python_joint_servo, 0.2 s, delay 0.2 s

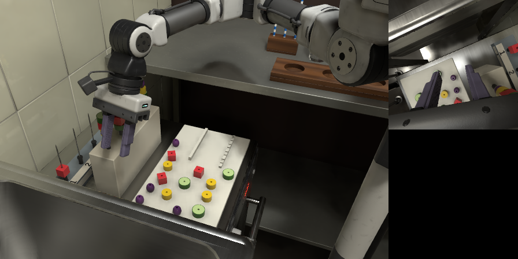R joints 24 90 -92 119 93 -67 -10, 566 327 205, -9 36 -93, 97 25 0, 41. Torso joints 664. Base. Camera 54 607 664, 57 -57 -59, -70 -71 1
arm.servo_j([0.418, 1.567, -1.600, 2.078, 1.615, -1.175, -0.177])
arm.gripper.move(0.041)
torso.move(0.664)
base.move(0.000, 0.000, 0.000)

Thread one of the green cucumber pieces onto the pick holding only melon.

arm.servo_j([0.464, 1.474, -1.822, 2.225, 1.330, -1.049, 0.022])
arm.gripper.move(0.042)
